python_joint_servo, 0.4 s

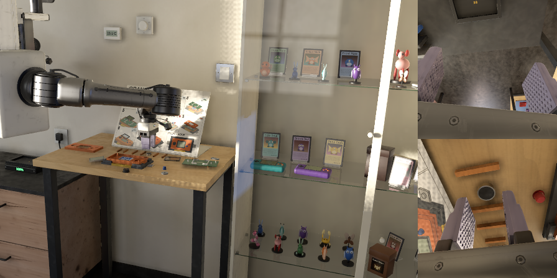R joints 83 45 -98 104 -98 79 -47, 509 -215 46, 0 0 -100, -95 -30 0, 35. L joints -19 111 23 113 109 -84 30, 412 443 262, 0 0 -100, 0 -100 0, 94. Torso joints 430. Base. Camera -774 -1432 527, 79 56 -25, 58 -81 3
right.servo_j([1.442, 0.781, -1.704, 1.811, -1.713, 1.378, -0.828])
right.gripper.move(0.035)
left.servo_j([-0.335, 1.943, 0.397, 1.973, 1.909, -1.470, 0.520])
left.gripper.move(0.094)
torso.move(0.430)
base.move(0.000, 0.000, 0.000)

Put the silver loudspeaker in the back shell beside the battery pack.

right.servo_j([1.405, 0.770, -1.717, 1.783, -1.745, 1.344, -0.837])
